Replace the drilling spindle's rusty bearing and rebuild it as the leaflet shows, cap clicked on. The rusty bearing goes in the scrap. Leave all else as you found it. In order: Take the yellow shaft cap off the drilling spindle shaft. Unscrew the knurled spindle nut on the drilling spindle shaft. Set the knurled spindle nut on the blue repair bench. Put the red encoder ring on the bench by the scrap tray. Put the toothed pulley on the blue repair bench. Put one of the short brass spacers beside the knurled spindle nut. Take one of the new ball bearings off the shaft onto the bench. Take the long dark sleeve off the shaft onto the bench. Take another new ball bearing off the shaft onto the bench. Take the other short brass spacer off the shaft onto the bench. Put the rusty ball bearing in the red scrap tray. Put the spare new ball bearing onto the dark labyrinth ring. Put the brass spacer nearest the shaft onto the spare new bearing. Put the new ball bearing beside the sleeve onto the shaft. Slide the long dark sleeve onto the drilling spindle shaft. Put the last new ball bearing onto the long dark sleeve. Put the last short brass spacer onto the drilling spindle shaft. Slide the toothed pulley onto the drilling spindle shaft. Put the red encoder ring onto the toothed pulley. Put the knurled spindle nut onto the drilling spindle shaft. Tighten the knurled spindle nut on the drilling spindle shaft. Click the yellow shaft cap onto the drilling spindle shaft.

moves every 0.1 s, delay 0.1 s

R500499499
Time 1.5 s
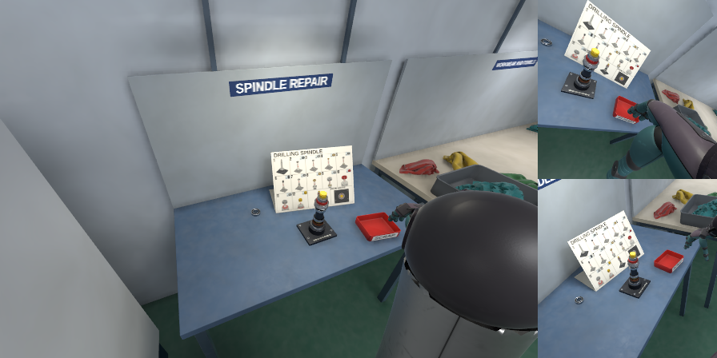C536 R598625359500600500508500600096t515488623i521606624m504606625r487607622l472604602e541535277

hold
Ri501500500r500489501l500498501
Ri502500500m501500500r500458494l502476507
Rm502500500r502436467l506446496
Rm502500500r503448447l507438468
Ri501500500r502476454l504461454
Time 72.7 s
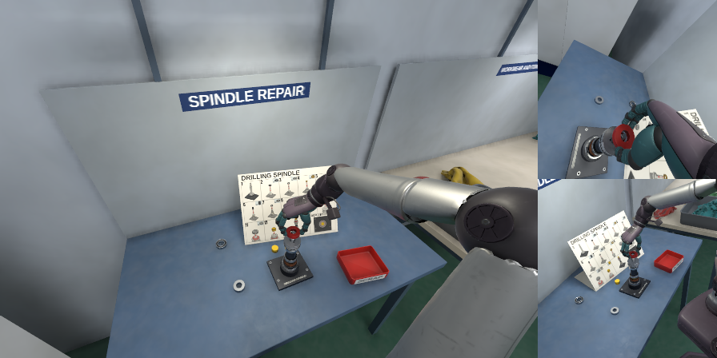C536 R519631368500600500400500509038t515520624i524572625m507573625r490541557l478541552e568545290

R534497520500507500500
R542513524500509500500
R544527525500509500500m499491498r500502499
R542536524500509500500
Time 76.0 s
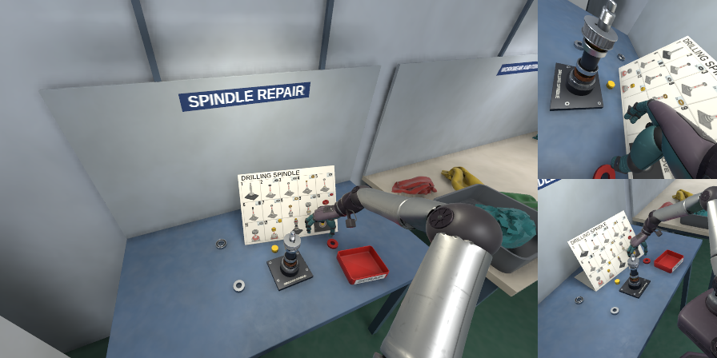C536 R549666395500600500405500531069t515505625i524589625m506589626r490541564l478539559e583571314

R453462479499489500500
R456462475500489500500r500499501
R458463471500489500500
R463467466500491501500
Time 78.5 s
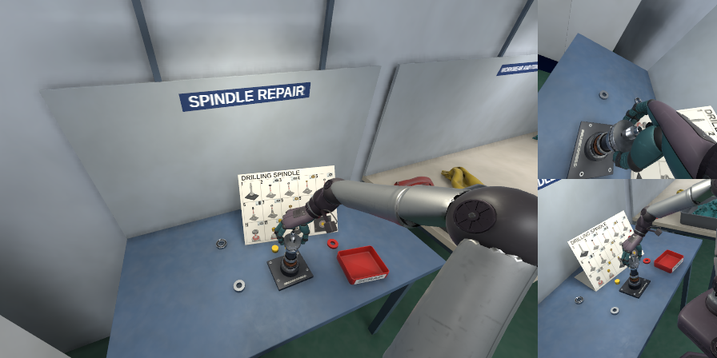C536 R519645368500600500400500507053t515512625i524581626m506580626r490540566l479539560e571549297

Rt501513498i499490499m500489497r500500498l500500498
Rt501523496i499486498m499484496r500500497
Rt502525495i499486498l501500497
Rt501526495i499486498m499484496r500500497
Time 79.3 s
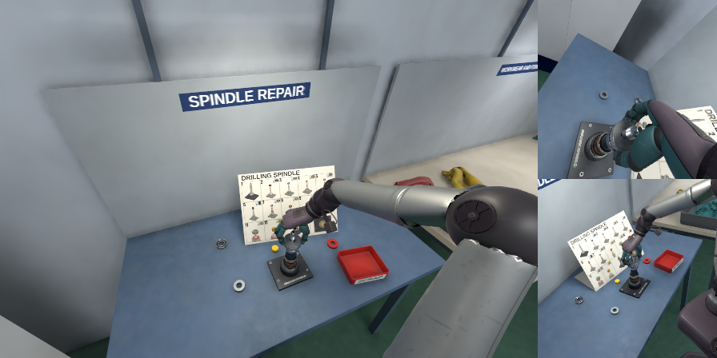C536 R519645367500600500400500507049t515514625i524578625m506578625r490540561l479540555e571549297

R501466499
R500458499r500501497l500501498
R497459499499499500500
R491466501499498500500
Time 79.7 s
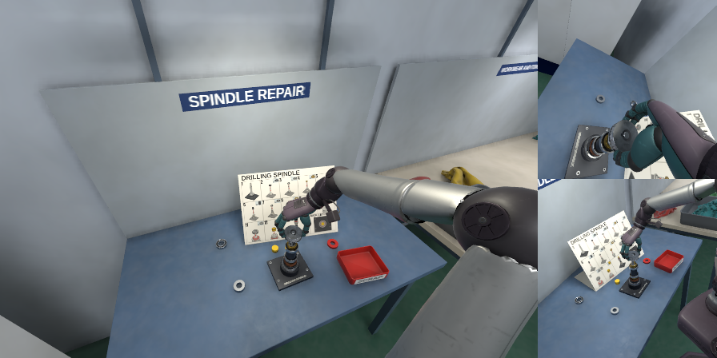C536 R519634368501600501400500507048t515514625i524578625m506578625r490541557l478540553e569546293

R478482503499495501500i498487498m500485496r500501499l500501499
R465497507500493500500
R455514509500491500500
R450526510500491500500
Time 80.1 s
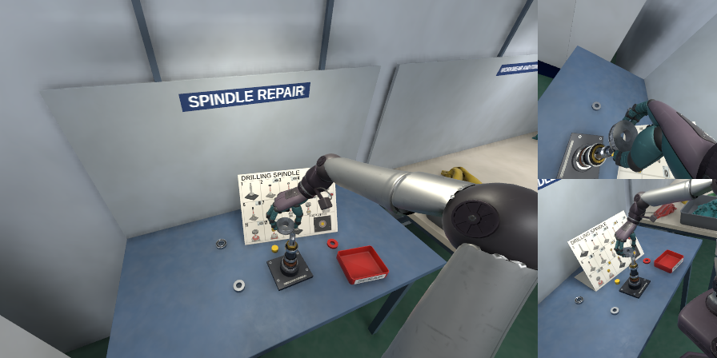C536 R510628370500600500400500501049t515514625i524577625m506578625r490542556l478541551e566546294

R451536509500491501500
R455542508501491501500
R460547507501492500500
R463550506501493500500
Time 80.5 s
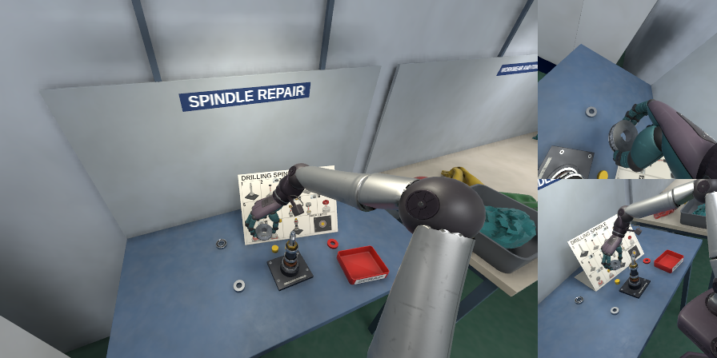C536 R493642373500600500401500489048t515514625i524577625m506578625r490542556l478542551e562554308

R466553506501494500500
R470555506501494500500
R472556505500494500500
R473555504500495501500
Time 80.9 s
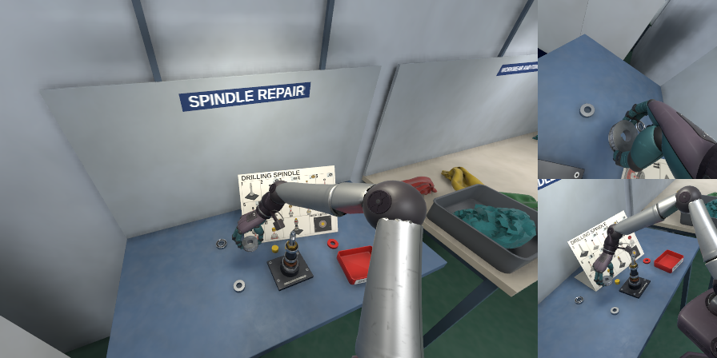C536 R481661376501600500402501481048t515514625i524577625m506578625r490542556l478542551e556565322

R477552503501496501500
R483546502501497501500
R490537501501498500500
R496527501
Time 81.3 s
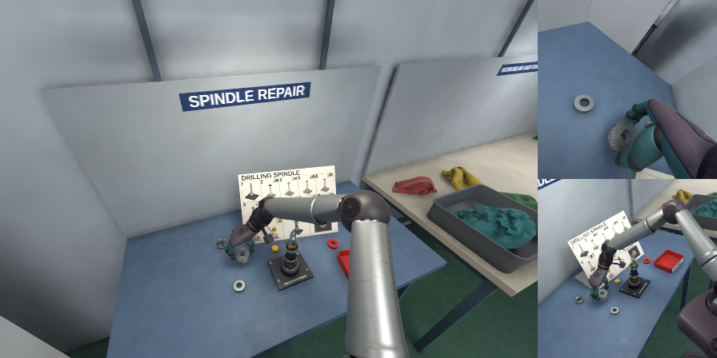C536 R473678377500600500403500476048t515514625i524577625m506578625r490542556l478542551e550579332

R499514499
R501505499
hold
hold
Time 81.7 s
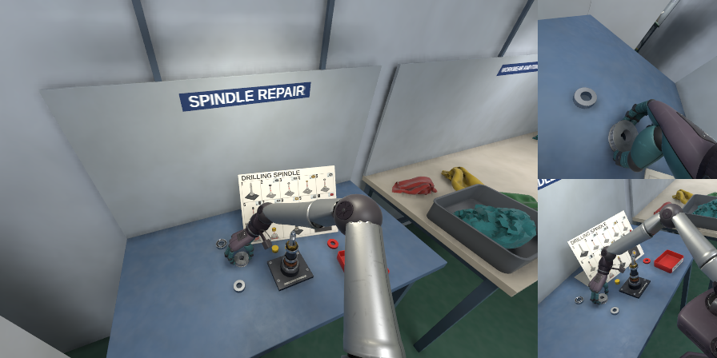C536 R472685377500600500403500476048t515514625i524577625m506578625r490542556l478542551e548584335

R501499499500499500500t500520497i499490499m500489498r500501500
Rt500507499i500497499m500496499
Rt500499500i500501500m500501500r500499500
Rt500497500i500503500m500503500r500499500
Rt500495500i500505500m500505500
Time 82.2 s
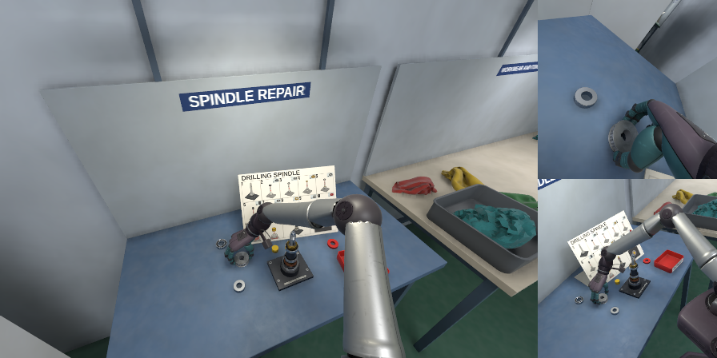C536 R472686377500600500403500475051t515512624i524578625m506578626r490542556l478542551e548584335

R501497499t500491500i499511500m500511500r500500503l500499501
R501488499t500493500i499508500m500508500r500499504l501498505
R501478499t500497500r500499508l500499504
R500470499l500499503
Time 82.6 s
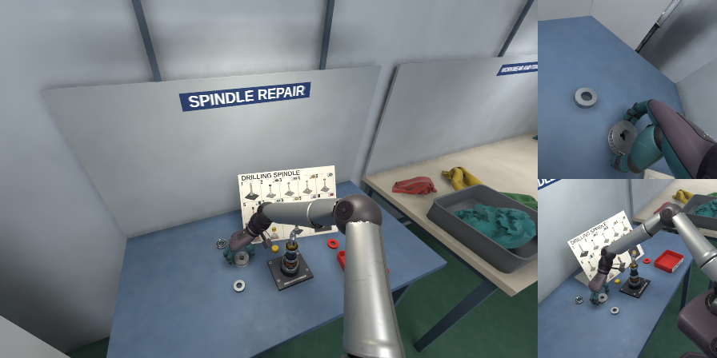C536 R472684377500600500403500475068t515505625i524588626m506588626r490541559l478540553e548583334

R500470500l500500502
R501479499r500500502
Rl501500502
Rr500500501
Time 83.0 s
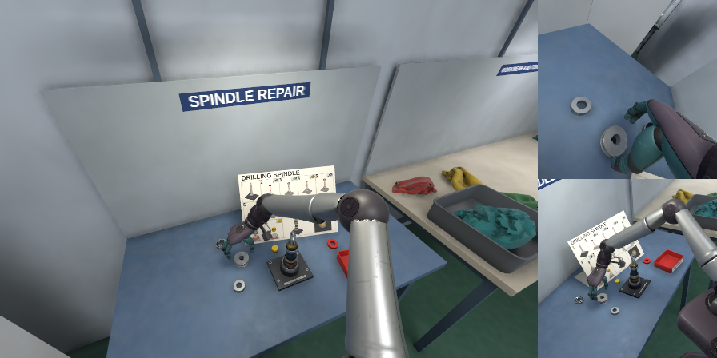C536 R472675378500600500403500475069t515505625i523588625m506589626r490540565l478540557e549578332

Rl500500502
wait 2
Rt500499500i499503500m500494498
Rt500493500i497508500m499477490
Rt500487500i494513500m499463472
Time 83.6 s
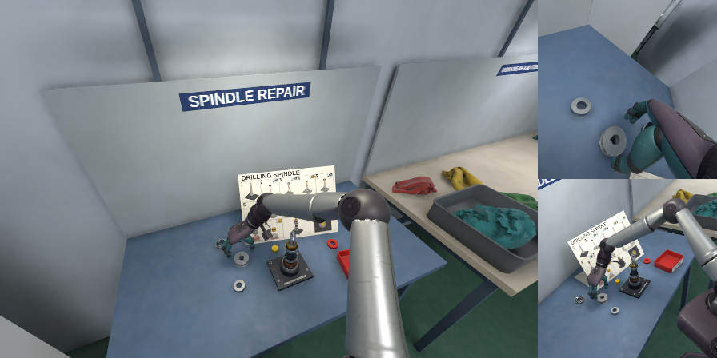C536 R472674377500600500403500475068t515505625i523589626m506588625r490540566l478540559e549578331

Rt500485498i493514498m500463460
Ri496509498m498479462l501499501
Rm500491479
Ri498503499
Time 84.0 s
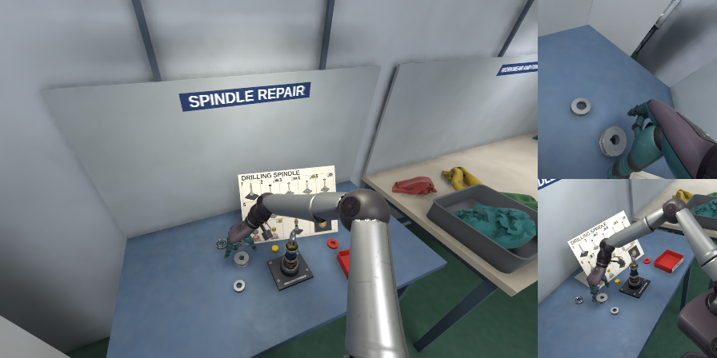C536 R472674377500600500403500475069t515490623i517603625m505546586r490540566l478539559e549578332

Rt500499500m501499495
hold
hold
R506492505499503500500t500511502i499495502
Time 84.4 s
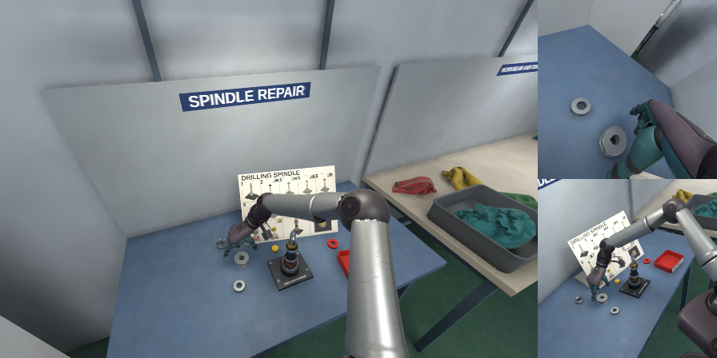C536 R472674377500600500403500475072t515488623i515606624m506544575r490540566l479539560e549578332

R513485512497508500500t500517502i499489502
R522476520495514499500i500489501
R529471525493518499500t500510500i500487500
R533467529492521499500t500509500i500489500
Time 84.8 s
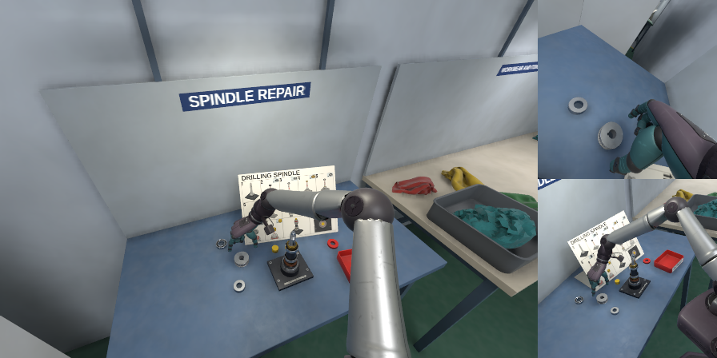C536 R476670381501600497401500483052t515502625i515596626m506544574r490540566l479539560e550576330

R534465530491522500500t500511499i500488500
R534465530491522501500t500501499i500498500
R535465529491522501500t501506500i501493500m500500499r500500499l500500499
R534467525491521502500t500503500i500495500m500499500r499500500l500501500
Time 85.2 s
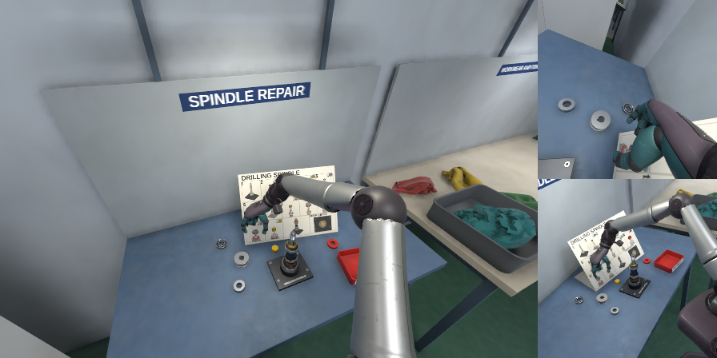C536 R488658392499599486400500510036t515513624i515583625m506544574r490540566l479539560e554573328

R534471520491521502500t500504500i500495500m500499500
R533475513492522503500t499500500i500498500m500500501r500500501
R533479507492522503500t501510499i501488499m500500498r500500499l500500499
R533483499492522504500t500501500i500499500m500501500r501500500l500499500
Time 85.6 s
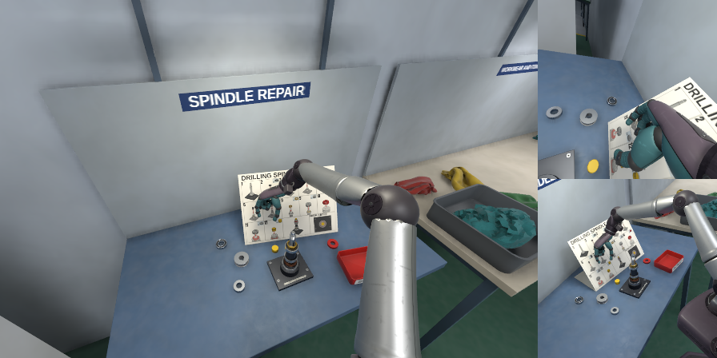C536 R499647399491597476407500536031t515515624i515579625m506543574r490540566l479540560e558570325

R533487493492522504500t501509499i501492499m500500499r500500499l500500499e515482480
R532491486493522505500t499496500i499505500m500500501r500500501l500500501e517479476
R531495480493522505500t500497500e518478472
R531500474494522506500e520478469
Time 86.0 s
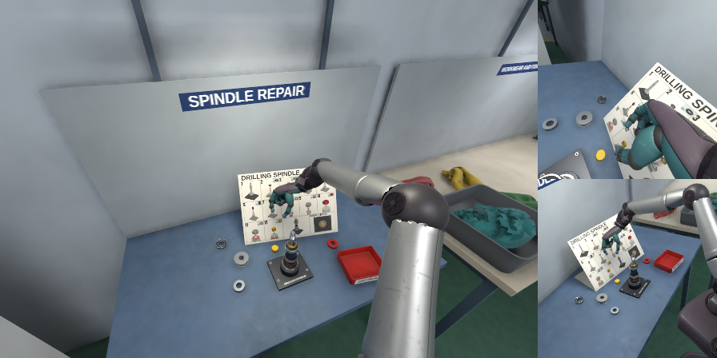C536 R510642398479593471420500560021t515521624i516572625m506543574r490540565l478539559e564563318

R530503469494521507500
R530505465495521507500
R529505463495521507500
R528505463495521507500
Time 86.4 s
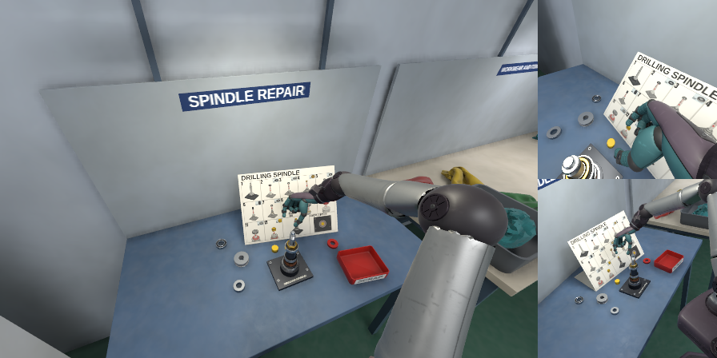C536 R520643388463589472439500579028t515517624i515577625m506543574r490540566l478539560e571555306

R525505464496520507500
R516505468497517506500
R505505472497513505500
R488505477498508503500
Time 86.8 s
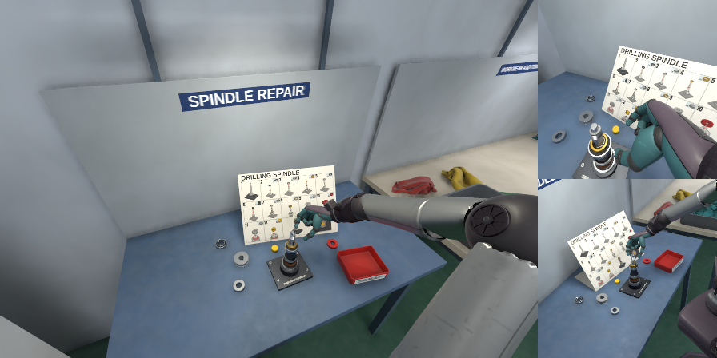C536 R529645376450584479461500592028t515517624i515577625m506543574r490540566l478539560e576549293

R476505482
R475507487
R481509492
R490507496
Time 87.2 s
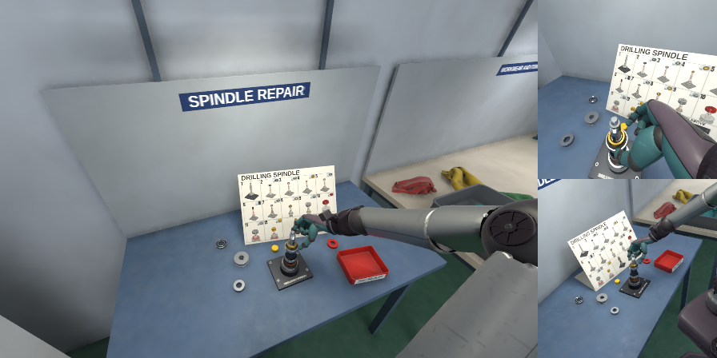C536 R523646370446582481468500595028t515517624i515577625m506543574r490540566l478539560e576548289

hold
hold
hold
hold
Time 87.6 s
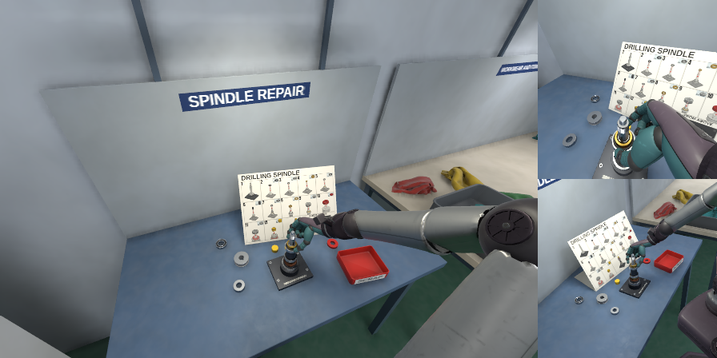C536 R520649368446582481468500595028t515517624i515577625m506543574r490540566l478539560e576548290

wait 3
R499500499
hold
hold
R500499499
hold
Rt500505500i500495500
hold
R500499499500499501500t500505500
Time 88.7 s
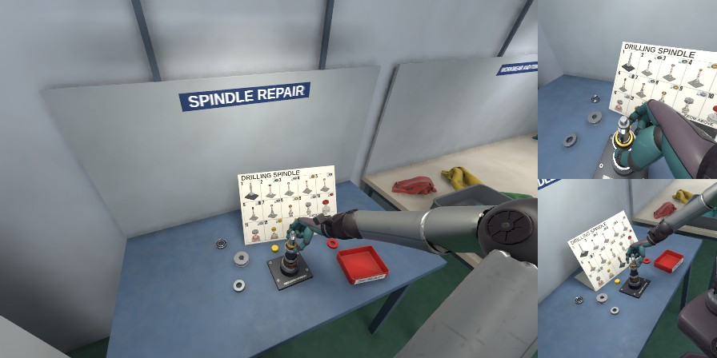C536 R520649368446582481468500595028t515517624i515577625m506543574r490540566l478539560e576548290

Rt500504500i500496500
Ri500496500
Rt500498500i500496500
Ri500496500
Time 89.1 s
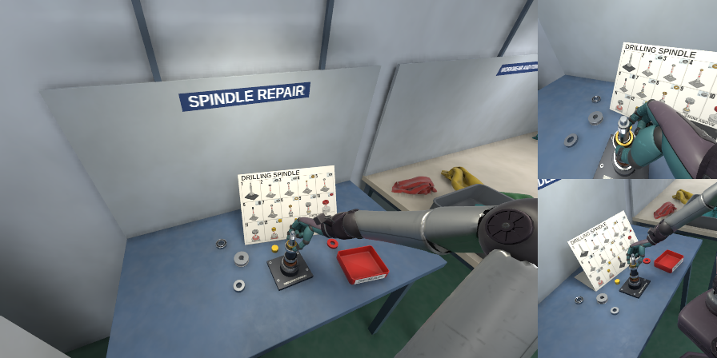C536 R519649368446582481467500594020t515522624i515571625m506543574r490540566l478539560e577549291

Ri500496500
Ri500495500
Ri500498500
Rt500506499i500494498m500500499r500500499l501500499
Rt501513498i502488497m500500497r500500497l501500497
R500498499t501518497i502483495
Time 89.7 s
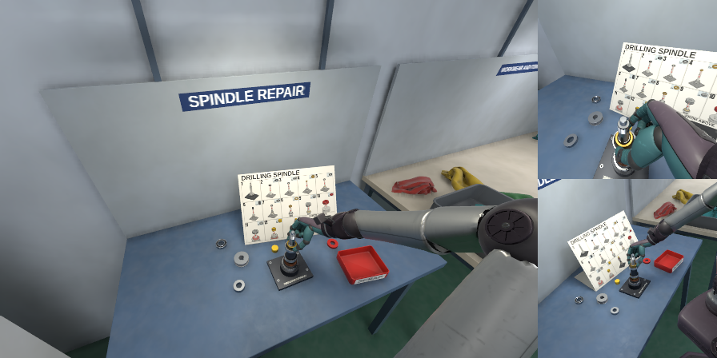C536 R519648368446582481467500594020t515520624i515567626m506543574r490540566l478539560e577549290

R500490498t501516497m500500497r500500497
R500480498t501516496i503482494m500500497r500500497l501500497
R501468499t501514497i503485496m500500497
R500460499t500508499i501490498m500500497r500500497
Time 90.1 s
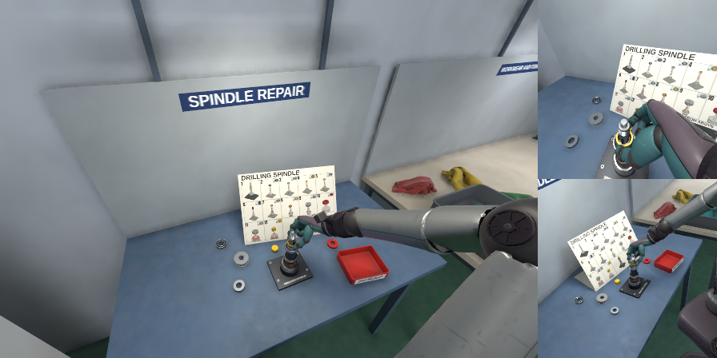C536 R519646368446582481467500594017t515523624i515566625m506543570r490540563l479539557e575547289

R500458499t500507499i500493498m500500497r500500497l500500498
R497460496500499500500m500500497l500500498
R490468489500496500500t501509499i501492498m500500497r500501497l500500498
R480477480500493500500t501508499l500501498
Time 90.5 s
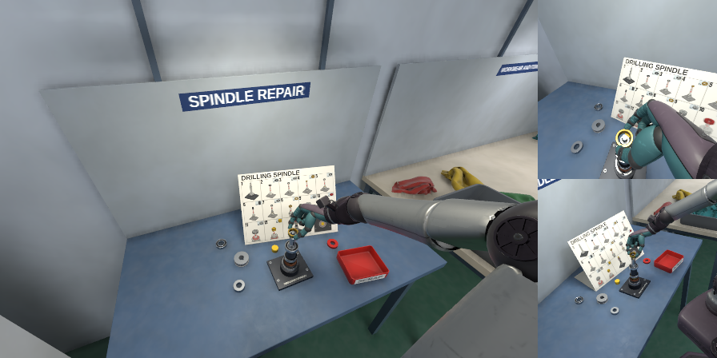C536 R519632368446582481467500594018t515522624i515566625m506543566r490540559l479540554e567541281

R469488470500490500500m500501498
R461498463500487500500r499501499
R458510460500486501500
R460521462500487501500
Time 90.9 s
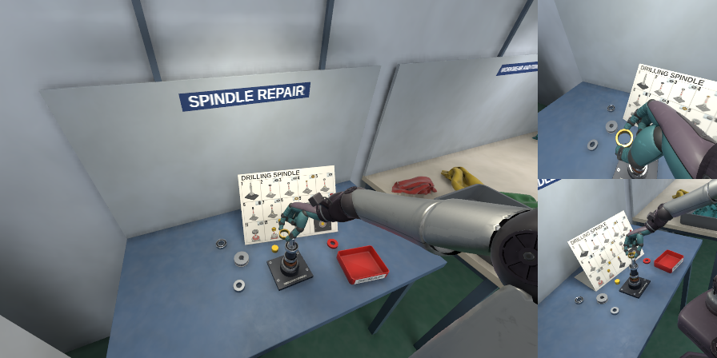C536 R510626359449582475456500590018t515522625i515566625m506544564r490541557l479540552e561537275

R467535467500489500500
R473545473500491500500
R481553481500493500500t501509498r500501500l500501500
R487557487t501511498i502490498r500502499
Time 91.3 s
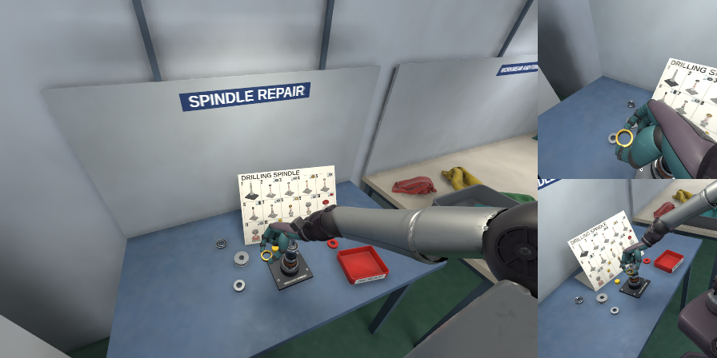C536 R497637347453582468444500583018t515522625i515566625m506544564r490541557l479541552e564539280

R492559491500497500500t501512497i502488497l500501499
R494560492500498500500t501513497i502486496m500501499
R494560493500498500500t501515496i502484495
R494560493501498500500t501517496i502483494
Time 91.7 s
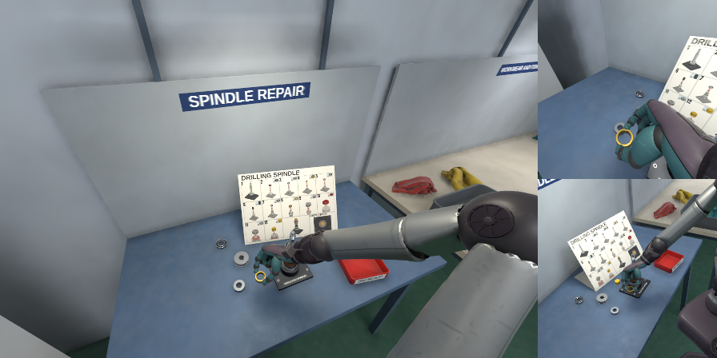C536 R493658343454581465440500580017t515523624i515566625m506545563r490543556l478542551e576552298

R495555494
R497548495i503484495
R499536497
R499526498500500499500
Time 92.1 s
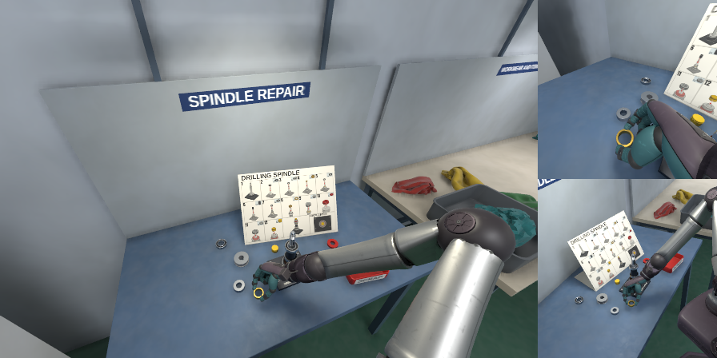C536 R491679341454581464438500579017t515523624i515565625m506545563r490543556l478542551e589575313

R500514499
Rt502511498i501489497
Rt502507499i500493499
R500500499t501507499
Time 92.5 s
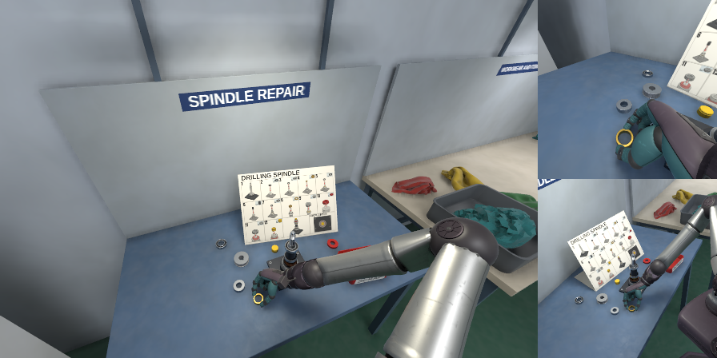C536 R491686341455582464438500579018t515523624i516566625m506545563r490543556l478542551e591583316

Rm500500501
Rt500506499i500494499
Rt500502500i500498500m500499500
R500500499500501500500t500499500i500501500m500500499
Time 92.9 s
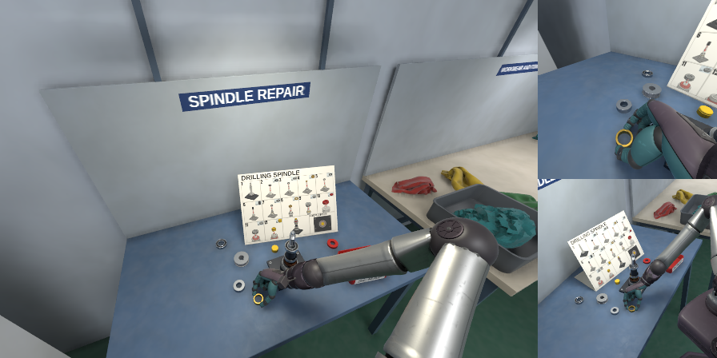C536 R491686341455582464438500579019t516522624i515566626m506545563r490543556l478542551e591583316

Rt500497500i500504500
R501499499t500496500i500506500
R502490498t500485499i500520499m500499505r500498503l500498504
R505479498t499487500i500521499m500498507r500499503l500499503
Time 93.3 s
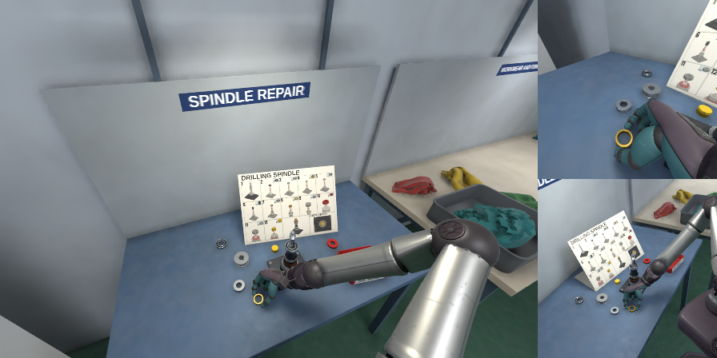C536 R491686341455582465439500579025t516518624i515570626m507545562r490543556l478542551e592584316

R515468495500502500500t500493500i500512500m500499508r500498506l501498506e493457475
R527461493500503500500t499500500i500501500m500500506l501499504e494448461
R538458490500504501500m500500505l500500503e493444449
R544458488500505501500t500502500r500500502l500500502e489444442
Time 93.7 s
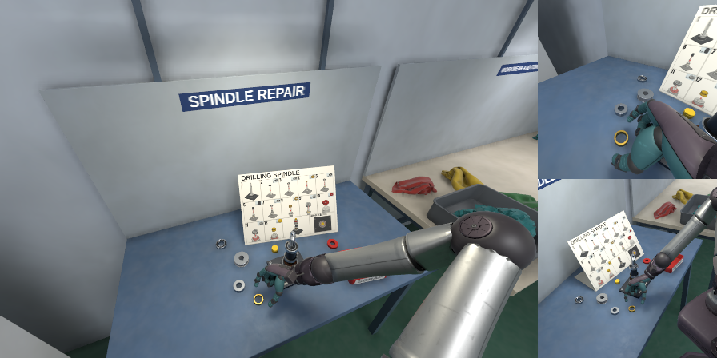C536 R497674339454582466441500581041t515508624i515585625m507544571r490541562l479539557e590571308

R546459488500506500500r500500502e483447439
R547459491500506500500r500500502e477452440
R547460497499506500500r500500502l501500501
R547462506499507500500
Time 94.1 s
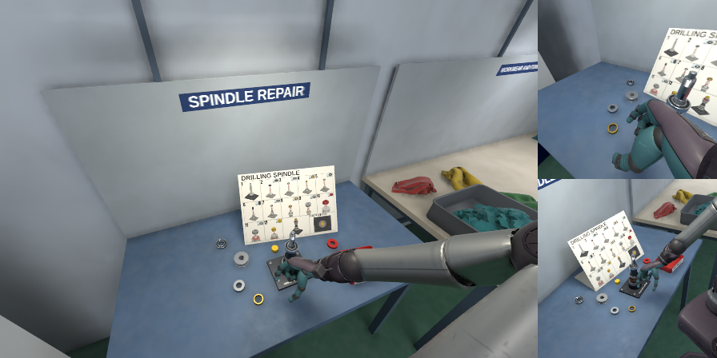C536 R511661336452582470446500584039t515510624i515584625m506543574r490541564l478539558e585552286

R543466521499508500500
R537472535500509500500r500499501l500500501
R528482548500509501500
R518491555500509501500
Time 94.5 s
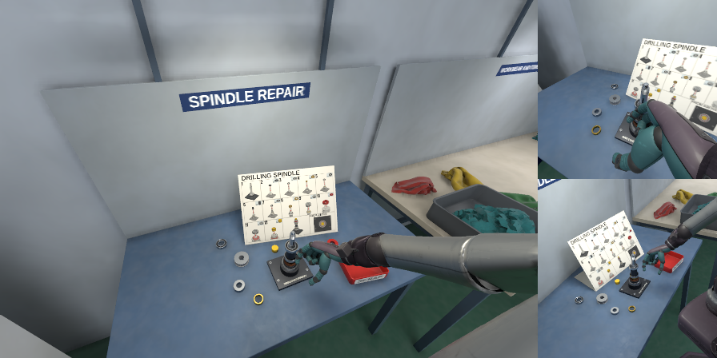C535 R528648345449582475456500590039t515510624i515584625m506543574r490540566l479539559e577543275

R509499557500508500500
R502503554500508500500
R493504542500506500500
R485504529500505500500
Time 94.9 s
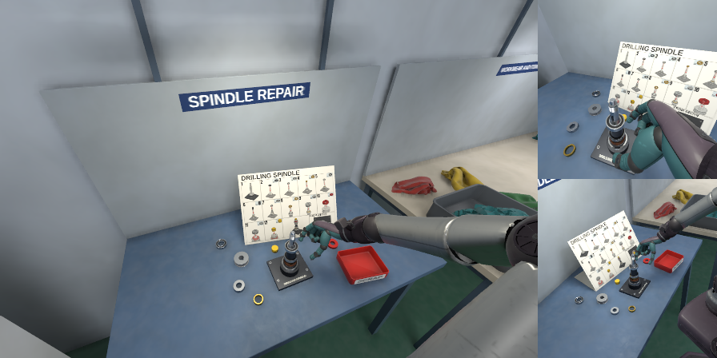C536 R531648365446581480465500594039t515510624i515584625m506543574r490540566l479539560e580547284

R476504512
R471504499
R475507493
R483509493
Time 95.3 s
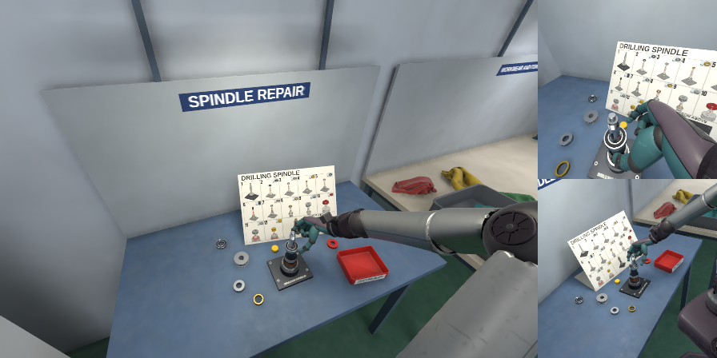C536 R523649369445581481468501595039t515510624i515584625m506543574r490540566l479539560e579550290

R491507496
hold
hold
R500500498
